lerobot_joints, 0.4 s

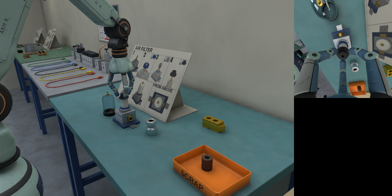R joints -13 12 109 -2 48 58, 416 98 129, 0 1 -100, 72 -70 0, 35, tips 0 -25 147, 22 13 146, -22 12 146. Torso joints 205. Base. Camera 19 -712 439, 50 79 -35, 83 -55 -6
{"j1.pos": -12.8, "j2.pos": 12.5, "j3.pos": 108.8, "j4.pos": -2.5, "j5.pos": 48.5, "j6.pos": 58.4, "grip.pos": 24, "thumb_x.pos": 0.0, "thumb_y.pos": -25.4, "thumb_z.pos": 146.8, "index_x.pos": 21.9, "index_y.pos": 12.7, "index_z.pos": 146.5, "middle_x.pos": -21.8, "middle_y.pos": 12.5, "middle_z.pos": 146.3, "t1.pos": 205.0, "forward.pos": 0.0, "left.pos": 0.0, "turn_left.pos": 0.0}

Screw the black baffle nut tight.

{"j1.pos": -13.0, "j2.pos": 12.5, "j3.pos": 108.8, "j4.pos": -3.1, "j5.pos": 48.6, "j6.pos": 8.8, "grip.pos": 24, "thumb_x.pos": 0.0, "thumb_y.pos": -26.3, "thumb_z.pos": 146.9, "index_x.pos": 22.0, "index_y.pos": 12.8, "index_z.pos": 146.4, "middle_x.pos": -22.2, "middle_y.pos": 12.3, "middle_z.pos": 146.3, "t1.pos": 205.0, "forward.pos": 0.0, "left.pos": 0.0, "turn_left.pos": 0.0}
